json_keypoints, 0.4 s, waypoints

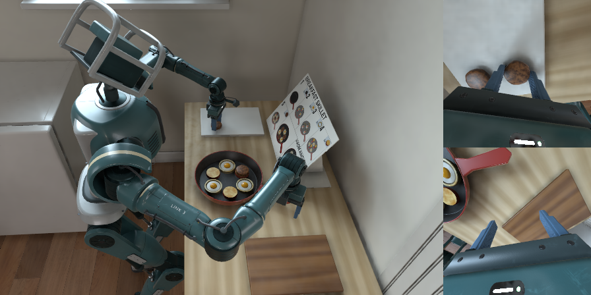R 520 -238 143, 1 1 -100, 81 -58 0, 90. L 397 336 29, 0 1 -100, -51 -86 -1, 51. Base. Camera 190 -853 1068, 14 70 -70, 99 -16 3
{"right": {"points": [519.0, -239.1, 263.0, 475.6, -206.1, 142.8, 564.9, -270.2, 143.3]}, "left": {"points": [396.9, 334.4, 149.2, 379.3, 305.0, 28.8, 415.3, 366.0, 29.5]}, "base": [0.0, 0.0, 0.000]}

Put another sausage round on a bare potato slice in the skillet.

{"left": {"points": [397.4, 333.7, 184.4, 380.4, 305.1, 64.1, 415.5, 364.5, 64.7]}, "base": [-0.2, -0.1, 0.000]}
